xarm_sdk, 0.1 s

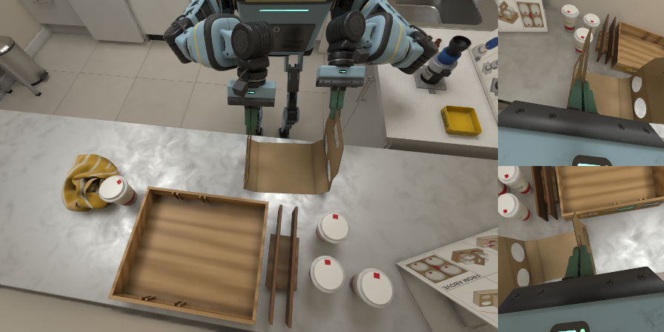R 672 -92 223, 47 -2 -88, -2 -100 2, 2. L 611 136 215, 77 -1 -64, -2 -100 -1, 1. Base. Camera 1021 -59 726, -43 -6 -90, -6 100 -4
right.set_servo_cartesian([672.0, -91.6, 222.8, 178.9, -28.3, -0.5])
right.set_gripper_position(12)
left.set_servo_cartesian([610.7, 135.8, 214.7, -179.4, -50.1, -1.5])
left.set_gripper_position(12)
base.move(0.0, 0.0, 0.0)

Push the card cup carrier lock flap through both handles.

right.set_servo_cartesian([672.1, -88.4, 219.8, 180.5, -28.1, -0.2])
right.set_gripper_position(2)
left.set_servo_cartesian([611.0, 130.9, 212.7, -181.1, -49.9, 0.3])
left.set_gripper_position(8)
base.move(-0.1, 0.0, 0.0)
